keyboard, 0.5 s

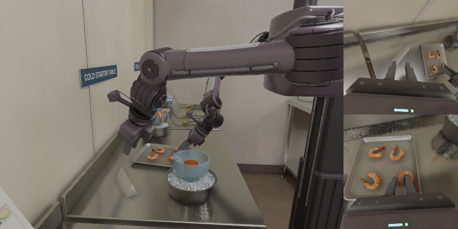R 47 412 959, -66 74 12, 17 0 99, 24. L -118 260 617, -32 84 43, 44 -27 85, 24. Base. Camera 435, 0 25 97, 100 -2 0

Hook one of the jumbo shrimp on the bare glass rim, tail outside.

R> d1 f1 x8
